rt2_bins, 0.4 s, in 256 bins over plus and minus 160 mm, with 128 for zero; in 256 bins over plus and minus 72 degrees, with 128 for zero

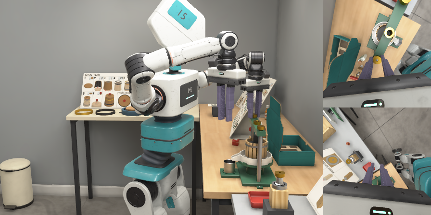R 410 -330 352, 0 -1 -100, -93 38 -1, 22. L 405 140 252, 0 0 -100, -60 -80 0, 30. Base. Camera 782 -1581 679, -43 88 -22, 90 44 -1

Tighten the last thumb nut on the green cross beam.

0 128 128 128 128 128 128 211 128 128 128 128 128 128 174 128 128 128
